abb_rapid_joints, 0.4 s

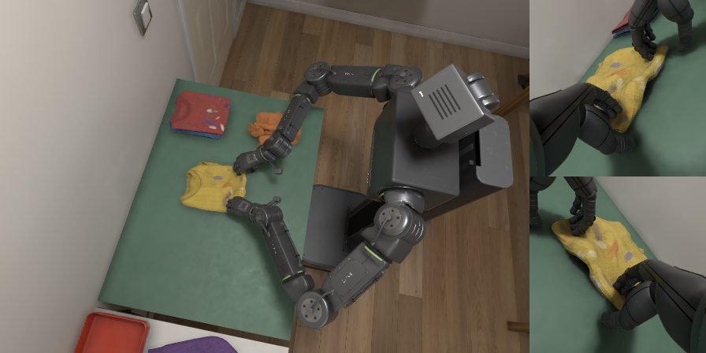R joints 54 25 -85 101 19 -63 64, 502 16 16, 9 3 -100, 92 38 9, 36, tips 13 16 104, 18 65 105, 3 65 105, -10 64 102, -23 64 91. L joints 40 53 -69 113 25 -50 49, 490 157 16, 9 -4 -99, -93 36 -10, 39, tips 13 -14 104, 18 -66 105, 4 -65 105, -11 -64 102, -23 -64 92. Torso joints 708. Base. Camera 417 459 1155, 1 -36 -93, -98 -20 7
T_ROB_R: MoveAbsJ [54.3,25.0,-85.0,101.0,18.9,-63.2,63.8], vmax, fine, tool0;
T_ROB_R: g_MoveTo 36.5;
T_ROB_R: Set_thumb [12.6,15.6,104.4];
T_ROB_R: Set_index [18.0,64.6,105.4];
T_ROB_R: Set_middle [3.4,64.7,104.9];
T_ROB_R: Set_ring [-10.4,63.5,102.3];
T_ROB_R: Set_little [-23.2,64.3,91.5];
T_ROB_L: MoveAbsJ [40.1,52.8,-69.0,113.3,24.7,-50.1,49.2], vmax, fine, tool0;
T_ROB_L: g_MoveTo 38.7;
T_ROB_L: Set_thumb [12.8,-14.2,104.3];
T_ROB_L: Set_index [17.6,-65.8,105.1];
T_ROB_L: Set_middle [3.6,-65.4,105.3];
T_ROB_L: Set_ring [-10.6,-63.9,102.0];
T_ROB_L: Set_little [-23.1,-64.2,91.5];
Set_torso [708.0];
Set_base [0.0,0.0,0.0];

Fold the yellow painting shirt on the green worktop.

T_ROB_R: MoveAbsJ [54.9,24.1,-85.4,99.0,20.0,-62.3,63.4], vmax, fine, tool0;
T_ROB_R: g_MoveTo 24.9;
T_ROB_R: Set_thumb [12.7,21.5,104.5];
T_ROB_R: Set_index [18.0,57.4,105.4];
T_ROB_R: Set_middle [3.4,58.5,105.2];
T_ROB_R: Set_ring [-10.4,55.8,102.3];
T_ROB_R: Set_little [-23.3,56.0,91.5];
T_ROB_L: MoveAbsJ [40.9,51.7,-69.3,111.6,25.9,-50.2,48.2], vmax, fine, tool0;
T_ROB_L: g_MoveTo 27.1;
T_ROB_L: Set_thumb [12.8,-20.3,104.3];
T_ROB_L: Set_index [17.6,-59.8,105.0];
T_ROB_L: Set_middle [3.6,-58.4,105.2];
T_ROB_L: Set_ring [-10.6,-56.3,102.0];
T_ROB_L: Set_little [-23.1,-56.4,91.6];
Set_torso [707.1];
